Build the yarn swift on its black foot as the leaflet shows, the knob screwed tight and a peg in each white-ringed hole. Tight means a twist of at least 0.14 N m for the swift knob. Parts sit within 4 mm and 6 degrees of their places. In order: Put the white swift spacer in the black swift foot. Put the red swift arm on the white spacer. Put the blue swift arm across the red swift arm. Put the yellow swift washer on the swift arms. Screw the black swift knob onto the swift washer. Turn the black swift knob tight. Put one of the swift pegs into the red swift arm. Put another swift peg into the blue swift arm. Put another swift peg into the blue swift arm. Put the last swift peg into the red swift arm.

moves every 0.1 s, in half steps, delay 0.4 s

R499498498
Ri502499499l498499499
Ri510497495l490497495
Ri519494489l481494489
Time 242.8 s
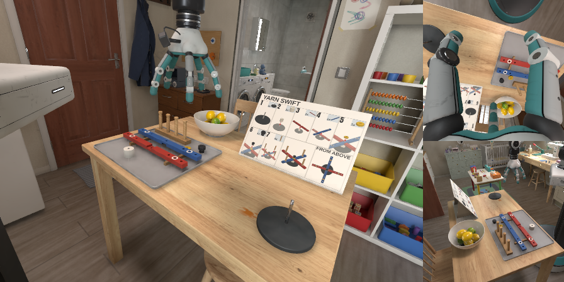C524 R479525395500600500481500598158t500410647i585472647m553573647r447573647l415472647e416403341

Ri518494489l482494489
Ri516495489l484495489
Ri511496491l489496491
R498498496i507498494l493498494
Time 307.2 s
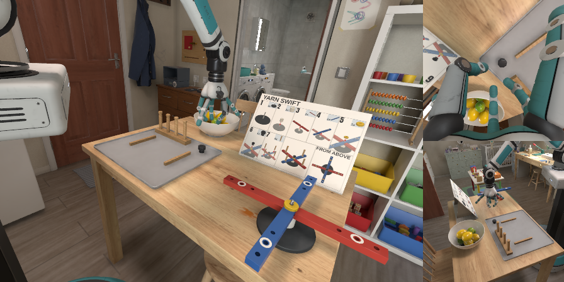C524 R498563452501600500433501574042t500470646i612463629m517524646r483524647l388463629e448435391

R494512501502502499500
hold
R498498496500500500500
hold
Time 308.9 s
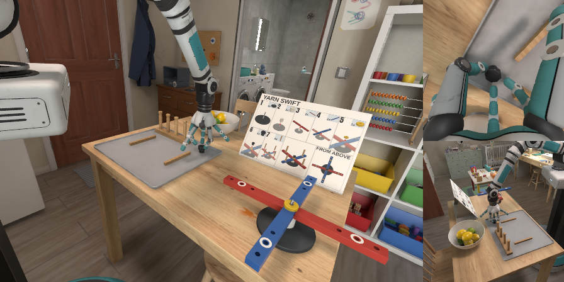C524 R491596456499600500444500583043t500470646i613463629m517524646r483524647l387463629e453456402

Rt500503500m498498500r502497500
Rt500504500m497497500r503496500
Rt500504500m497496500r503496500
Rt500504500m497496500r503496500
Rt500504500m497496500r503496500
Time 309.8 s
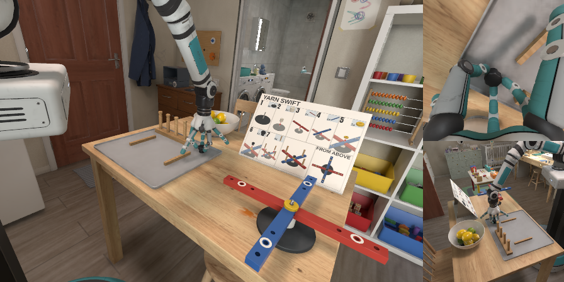C524 R491597456500600500444500583032t500475647i613463629m514519647r486520647l387463629e453456402

Ri494502505l506502505
Ri494502505l506502505
Ri494502505m495493496l506502505
Ri494502505l506502505
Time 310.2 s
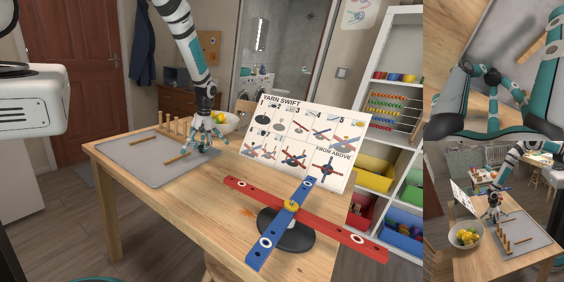C524 R491597456500600500444500583030t500476646i610464631m513518646r487518646l390464632e453456403

Ri494502504l506502504
Ri494502504l506502504
R501484497i494502504
R501458497i493502504l505502503
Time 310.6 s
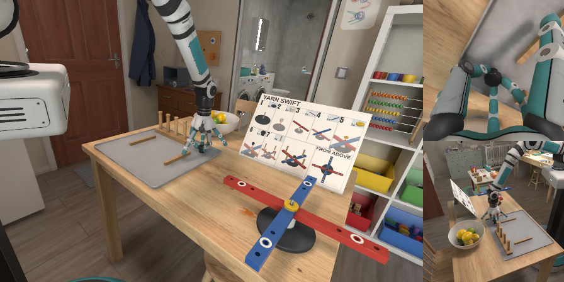C524 R491597456500600500444500583030t500476646i604466636m513518646r487518646l396466637e453456403

R499430498
R498408496
R501398493t500512495i497501502m495492496l503501501
R508396485498496501500t500513494i497501501m494491495r507490495
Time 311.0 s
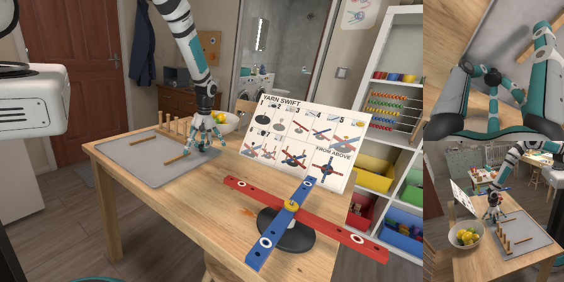C524 R492593456500600500444500583030t500476646i596469642m513518646r487518646l403468642e452453401

R520416465498490501500t500515493m493490494r508488494l503501501
R537446436500484500500t500515492m493489494r508488493l503501501
R550472417500480500500i499501500
R553484410500478500500
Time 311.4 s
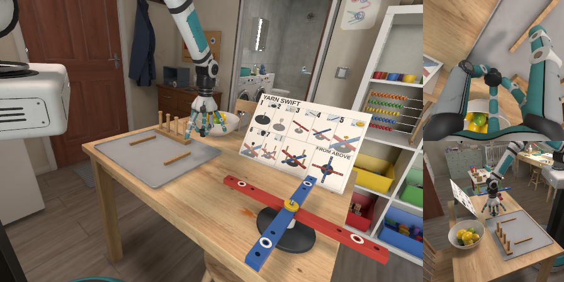C524 R492572455500600500443500582029t500477646i591470644m513518646r487519646l408470644e448439395

R552490409500478500500
R551492407498478501500
R554492408498478501500
R555492409499476498500
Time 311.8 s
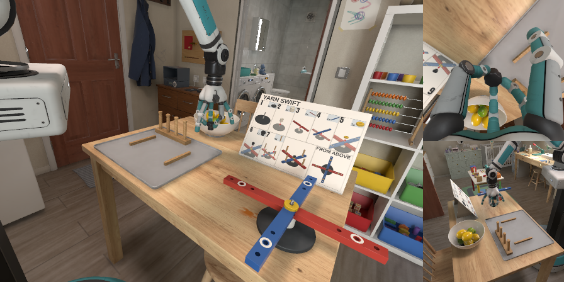C524 R502564439500600500432500573029t500477646i589471645m513518646r487518646l411471645e451431385

R552494409499476498500
R552492409500478500500
R554490408500478500500
R554492408499478498500
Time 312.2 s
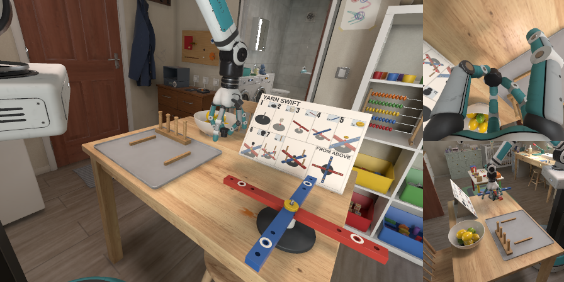C524 R514563419500600500420500560029t500477646i589471645m513518646r487518646l411471645e456428375

R552492409499478498500
R552492409500478500500
R552492409500478500500
R552492409499476498500
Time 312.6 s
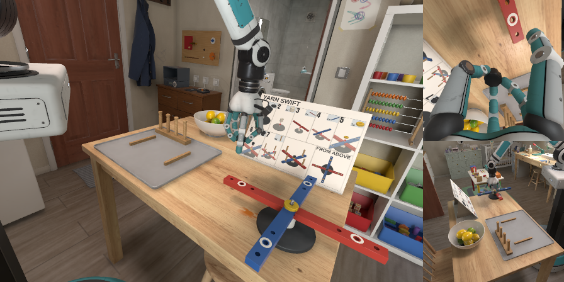C524 R526561399500600500411500545029t500477646i589471645m513518646r487518646l411471645e462427365

R552492409499476498500
R553492410498478501500
R551498411498478501500
R550506417499480498500
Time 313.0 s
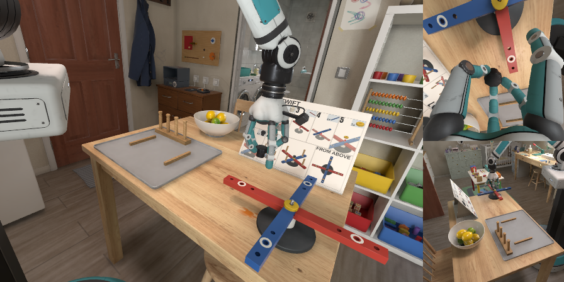C524 R539560379500600500404500529029t500477646i589471645m513518646r487518646l411471645e467429356

R538514434499484498500
R520522461499490498500
R507520483
hold
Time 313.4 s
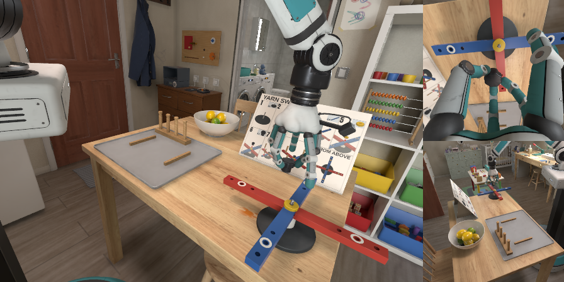C524 R550560360499600500401499512029t500477646i589471645m513518646r487518646l411471645e473433347

R498500501500500500500
hold
hold
hold
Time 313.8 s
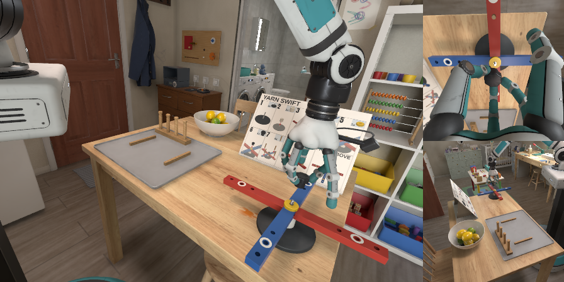C524 R554564354500600500400500508029t500477646i589471645m513518646r487518646l411471645e475436345

hold
R496498502
hold
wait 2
R494520496
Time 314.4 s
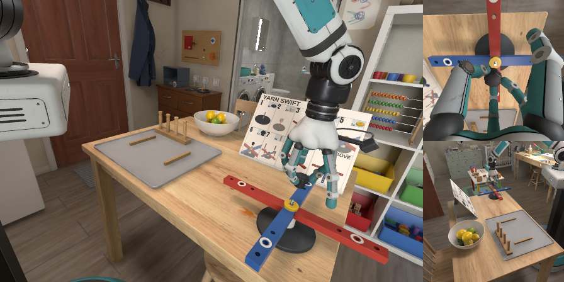C524 R553564355500600500400500508029t500477646i589471645m513518646r487518646l411471645e476436345

R490540494
R492544493
R496534496
R496518497
hold
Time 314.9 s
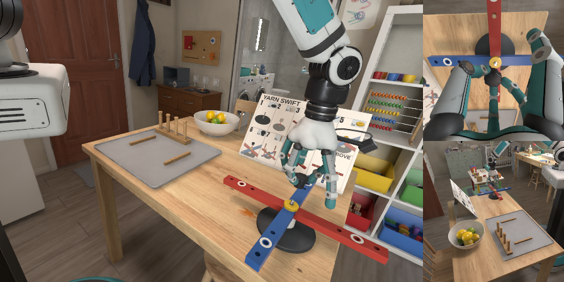C524 R553567355499600500400499508029t500477646i589471645m513518646r487518646l411471645e477438345

hold
hold
R498504501
R498510501
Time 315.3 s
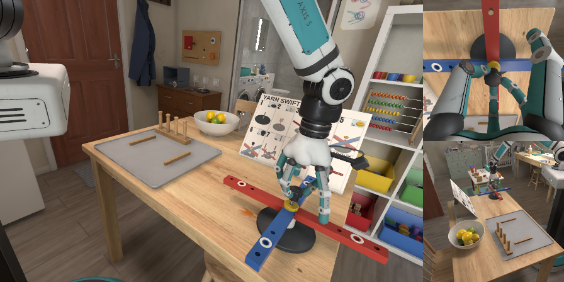C524 R552574354500600500400500508029t500477646i589471645m513518646r487518646l411471645e479441345

R498510501
R498508501t500516492m492490494r507488494
R498506501
hold
